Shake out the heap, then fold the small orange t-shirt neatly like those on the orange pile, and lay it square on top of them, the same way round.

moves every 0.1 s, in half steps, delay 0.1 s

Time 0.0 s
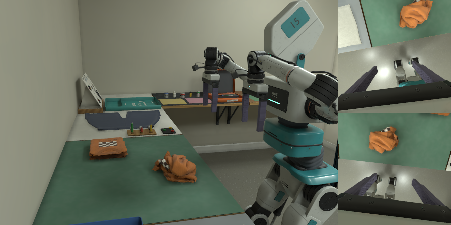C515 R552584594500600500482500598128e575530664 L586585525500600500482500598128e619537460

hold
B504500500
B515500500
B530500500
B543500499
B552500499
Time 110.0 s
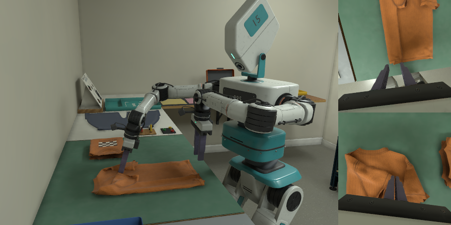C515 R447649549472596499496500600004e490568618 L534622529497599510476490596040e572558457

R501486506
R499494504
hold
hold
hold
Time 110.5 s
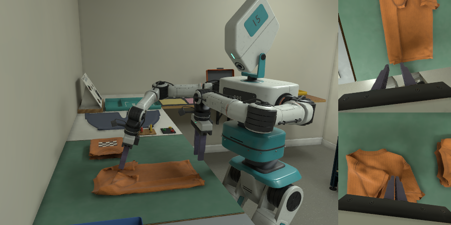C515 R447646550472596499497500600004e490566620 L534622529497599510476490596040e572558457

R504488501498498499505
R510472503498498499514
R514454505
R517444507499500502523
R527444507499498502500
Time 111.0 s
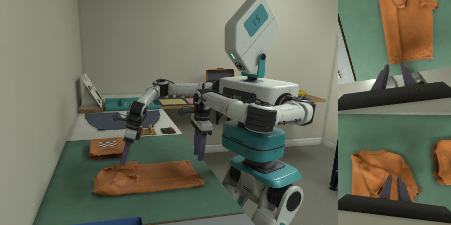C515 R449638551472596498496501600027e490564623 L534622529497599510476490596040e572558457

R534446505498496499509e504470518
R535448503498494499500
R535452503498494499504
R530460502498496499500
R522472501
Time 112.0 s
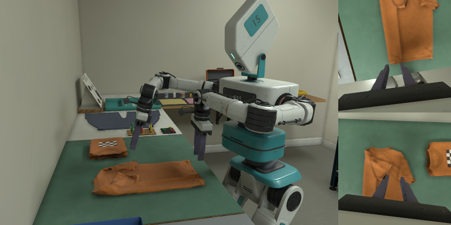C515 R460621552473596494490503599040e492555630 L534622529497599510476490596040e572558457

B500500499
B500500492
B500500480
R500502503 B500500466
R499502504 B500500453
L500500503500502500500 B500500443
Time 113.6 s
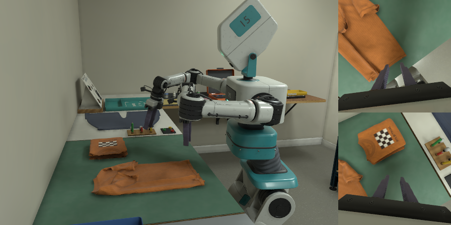C515 R472621629473596509541503591040e538555681 L524622572502600510528490595040e521558491

R500500497 L500500497
hold
hold
hold
R508502499500498500500 L492500497500492500500
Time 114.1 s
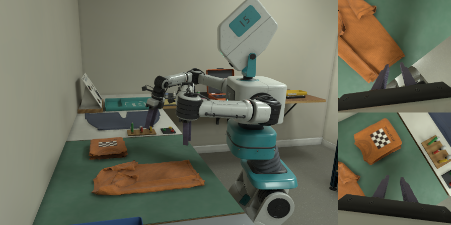C515 R473621631474596509542503590040e540555682 L524622573502599510530490595040e520558492

R519502494500494497500 L484502491500484500500
R529504491499492494500 L475502487498476499500
R535506489499490494497 L467502484500468497500
R540506489499488494497 L464502481500466497500
R540506489500488493500 L464504481498466499500
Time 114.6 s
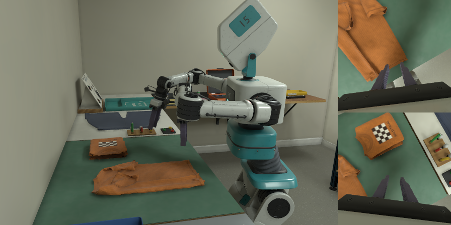C515 R479622629476597507537502593040e542556684 L519622571502599510512490599040e520558489

R538506488500490493500 L466504483498466499500
R538506488500490493500 L466502483498466499497
R540504489499488494500 L464502481498466499500
R540504489499488494500 L464502481498466499500
R538506488500490493500 L466504483498466499500
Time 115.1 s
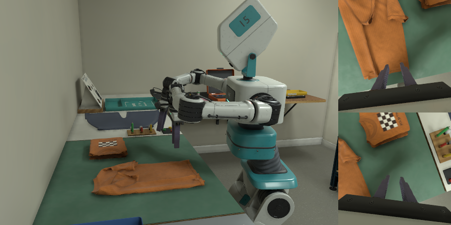C515 R490623626480598505526500596037e544556686 L509623566501600509479491597040e521559486

R538506488500490493500 L466504483498466499500
R538506488499488494500 L464502481498466499500e503494492
R540506489499488494497 L466502483498466499500e503494492
R540506489500488493500 L466502483500466500500e503496492
R538506488500488493500 L466504483500466500500
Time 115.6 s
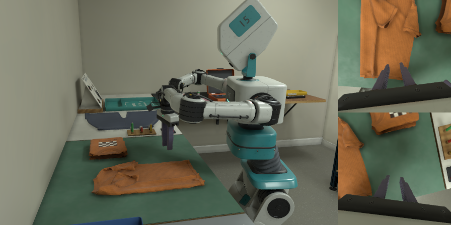C515 R501625623485599503516500599037e546557688 L499624560500600508448493585037e522558484

R537506483499490494500 L463504486500466497500
R532506479499490494500 L463506493500466497497
R527510470499488494500 L460510501501466498500
R524512463499488494500e478494476 L458512507501466498500
R523512462501490496500 L458514507504466498500
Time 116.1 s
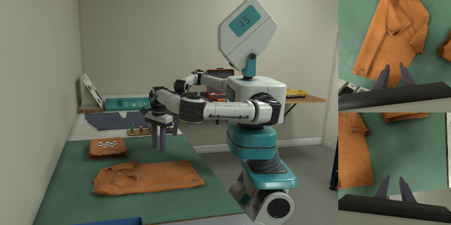C515 R510627618490600501505499600034e545557687 L489626558499600508422495563034e522559485

R523510462501490496500 L459512509504466498500
R521510461499488494500 L459512509502466497500
R521512461498488496500 L459514509502466497500
R523512462500490497500 L457514508504466498500
R524510460500490497500 L457512508503466500500
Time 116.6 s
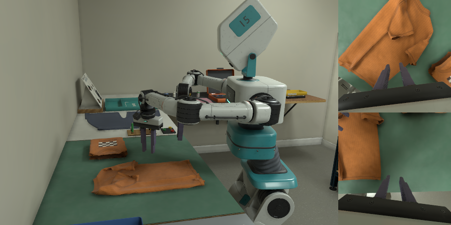C515 R517630607495600501494499600034e538557679 L477629560500600510406497534034e519562491

R521510461499488494500 L457512508503466500500
R521512461499488494500 L457512511504466498500e494500532
R523512462500490497500 L456512510504466498500
R521510464500490497500 L457510508503468500497
R517508470498492496500 L468510506501474498497
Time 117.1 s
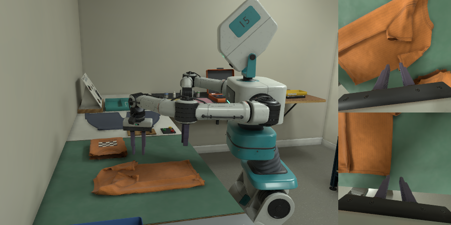C515 R523633596498600501483499599034e531559670 L465633563499599513400499501034e518564500

R512506479500494497500 L476508505501480498497
R507504490 L488504503
R502502497
hold
hold
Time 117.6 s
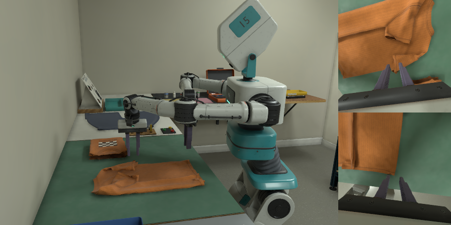C515 R526635591500600500479500598034e528560666 L460635564498599514401500486031e517565505

hold
hold
R498508499 L498508499
R498520499e498502499 L498520499
R498532499 L500532497500498500500
R497538498498498499500 L500538497
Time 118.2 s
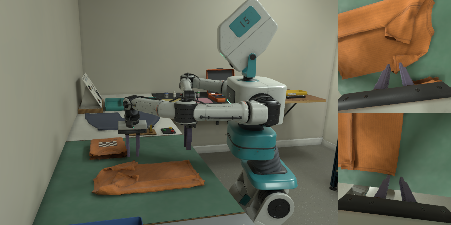C515 R526637591500600500479500598034e528560665 L459637563498599514401500486031e517566505

R497540498 L498542496
R496542499 L500544497
R498542499 L500540500
R500540500 L500536500
R500532500 L498528499
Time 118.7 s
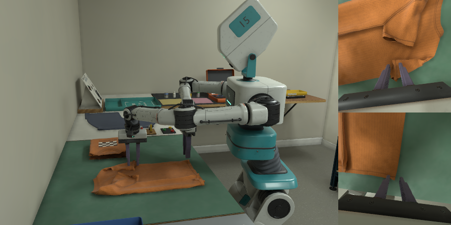C515 R525648591501600500478500598034e527567664 L459648563498599514401500485031e518573505

R500524500 L498522499
R501512498 L500510500
hold
hold
hold
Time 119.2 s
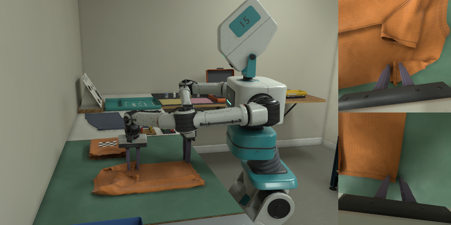C515 R525654590501600500478500598034e527570664 L459653563498599513401500485031e518575506

hold
hold
L500500500500500500489
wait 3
L500500500500500500490
L500500500500500500490
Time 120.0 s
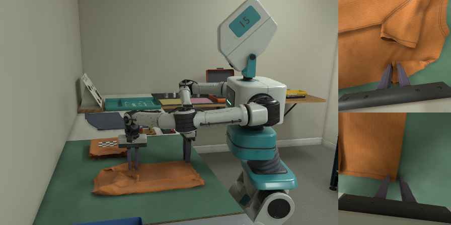C515 R525654590501600500478500598034e527570664 L459653563498599514401500485012e518575506

L500500500500500500495
L500500500500500500495
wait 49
R500502500
R500504500
R500504500
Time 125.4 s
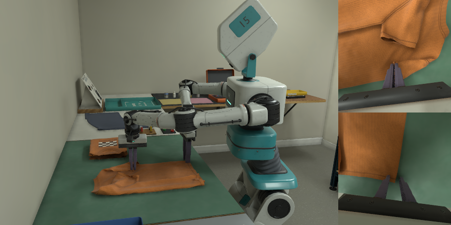C515 R525654590501600500478500598034e527570664 L459653563498599513401500485003e518575506

hold
R500504500
R500504500500500500491
R501504496
R501504491500500500482
R503504490
R503504492502500501474
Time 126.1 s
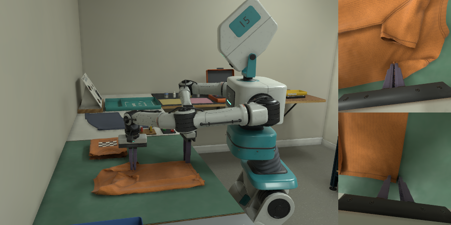C515 R526654589501600499478501597017e527570663 L459653562498599513401500485003e518575506

R502504494
R501504496
hold
hold
hold
R500502497 L500496500500502500500
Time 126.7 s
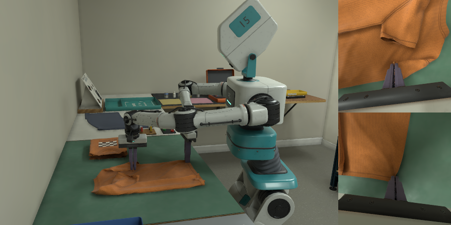C515 R526654588500600500478500597002e526570661 L459653563498599513401500485003e518575506

R500498497 L498490499
R501492496500502500500 L497484498499504502500
R501488496 L496478495499506502500
R501486496 L496476495499506502500
R501486496 L498478496499506502500
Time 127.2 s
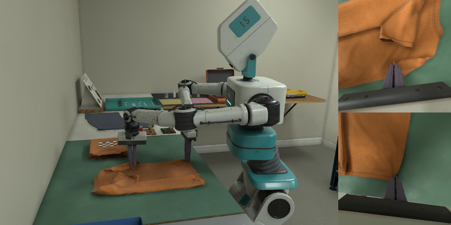C515 R526652587500600500479500598002e526570661 L458648562497599513401499489003e518573505

R500488497 L498482496499506502500
R501492498 L497486498e499484502
R501496498 L498492499
hold
hold
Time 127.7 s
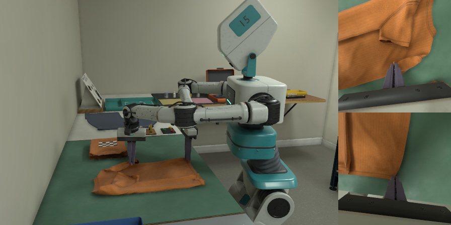C515 R526650586500600500479500598002e525568660 L458645561497599512400498492003e518570505

hold
hold
R500496497 L498496496499506502500
R499492494 L495492489498510503500
R501490491 L493488483498514506500
R504488488 L491484479497518508500
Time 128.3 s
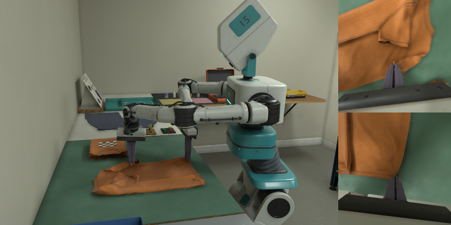C515 R526649585500600500479500598002e525567659 L458644560496599512400497496003e518570504

R502486487 L488480479494520508500
R501484488 L488482479495520506500
R502484487 L488484476497520508500
R503486485 L489484475497520508500
R502490484 L492486474494520508500
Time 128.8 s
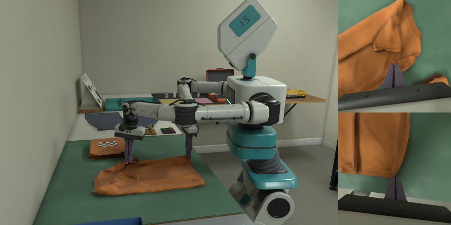C515 R527645582500600500479500598002e524566656 L454639554491599509402489515003e518567499

R503492482 L492492474493518507500
R505494479 L491496471493518507500
R504494478 L492496470493518507500
R504494478 L492496470493518507500
R504494478 L491496471493520507500
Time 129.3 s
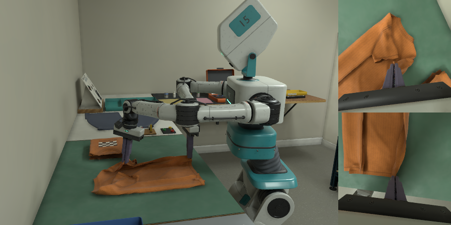C515 R528643577500600500478500598002e522565651 L452637546485599505407484533003e519565493

R504492478 L491496471493520507500
R504494478 L492496470493518507500
R504500478 L494500471491516506500e507492480
R505504476498500499500 L495506469491516506500e506490482
R506508475 L495508466490516507500
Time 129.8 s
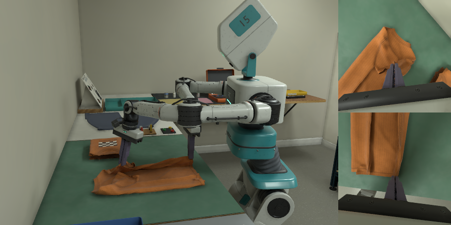C515 R529641570500600500479500598002e521564645 L450636538479598501416481551003e520564488

R506510475497500500500 L496510465491516506500
R504508474496500499500 L496508468491516506500
R503508475 L495510466491516506500
R504510478497500500500 L496512468492514504500
R504514478497500500500 L498514469492512504500
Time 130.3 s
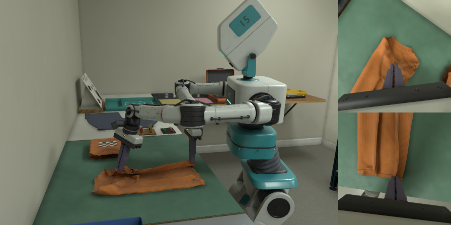C515 R530643563501600498479503598002e520567639 L449638529473596496426482565003e522563482

R504516481496500499500 L498516472494510505500
R503518482 L500520473496510505500
R503520482496500499500 L500522473496508505500
R503520482 L500520476496508505500
R502516487497500500500 L500514480496506502500
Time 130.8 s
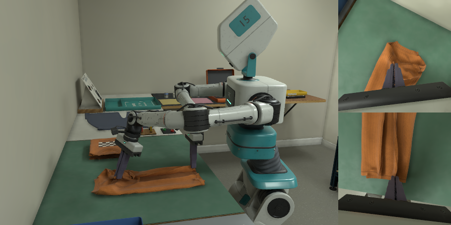C515 R531648558501600494479506598002e519570635 L448643521468595494434482573003e525565475

R501510491 L501510486497504500500
R502504497 L499506492499502502500
R501502498
L500500500
hold
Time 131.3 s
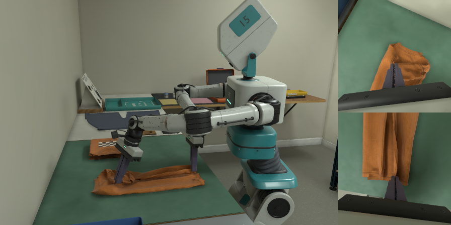C515 R532651556501600493479507597002e520572634 L448646517466594494437482576003e526567473

hold
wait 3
R500496503 L502492504500502500500
R500492507 L504484508
R497488510501500498500e500496507 L506476512498504499500e498482503
R497484515e500484510 L508470516e499476504
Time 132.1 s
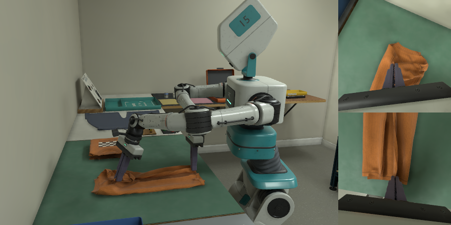C515 R532650557501600493479507597002e520571634 L449644518466594494438482576003e526566473

R497482515502500501500e500484510 L509466519498504499500
R497484515502500501500e501488513 L509466519498506499500
R498488516 L506472522498508496500
R497488515503500500500 L502474524496512495500
R497488515 L500474527496514495500
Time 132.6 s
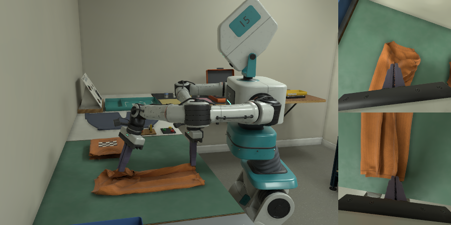C515 R531645561501600495479506598002e520568638 L451635524468594494442485580003e526560475

R497490515 L500474530496514495500
R498492516 L500474530496514495500
R498492516502500501500 L499474529496514495500
R497492515 L499478529496514495500
R497492515503500500500 L498480530498516496500
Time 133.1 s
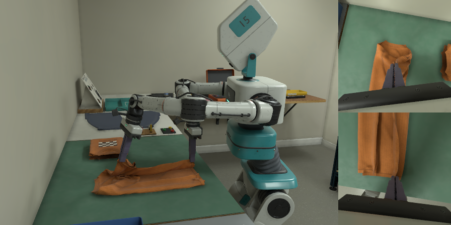C515 R530643565501600496479504598002e520566642 L451628532472596495454491588003e523557481

R497494515 L497484535498516499500
R498496513503500500500 L496488536499516502500
R498498513 L496490536498516503500
R498498513502500501500 L495490538498516503500
R498498513502500501500 L495490538498516503500
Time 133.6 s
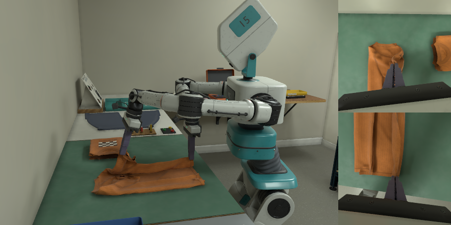C515 R529641569501600498478502598002e521565644 L450624542471596497468493594003e521556488

R497498510503500500500 L496490536499516502500
R499498509503500500500 L496492529500512503500e495490521
R500500507 L498496520500508503500e497490515
R499500504 L499496512500506500500e499500504
Le499502502
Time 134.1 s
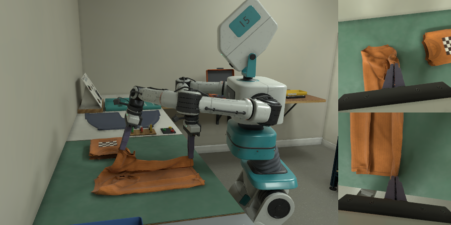C515 R529641572501600499479501598002e521564646 L449622550469595500479494598003e520555494

L498502499500500500500
hold
hold
hold
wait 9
R502500497 L503498492500498500500
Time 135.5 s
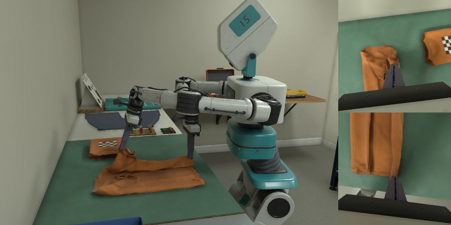C515 R529641572501600499478501598002e521564646 L449622550469595500480494598003e519555494

R502502494502500501500 L505498484500494500500
R503502490 L506498475500490500500
R502502487 L508498469500488500500
R501502486 L507500466502488501500
R503504485 L509504467502488501500
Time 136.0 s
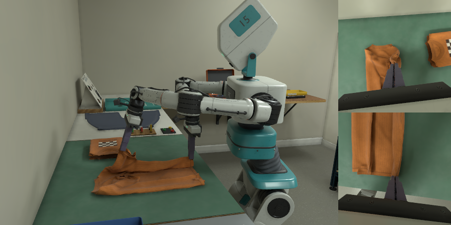C515 R529641570500600500478500598002e520564643 L450621545469595498473493596003e521554490

R503504485 L508510469500486500500
R502506487 L508514469501486498500
R502506487 L508516469503486500500
R502506487 L506516468502486501500
R501508488 L506518472502486501500
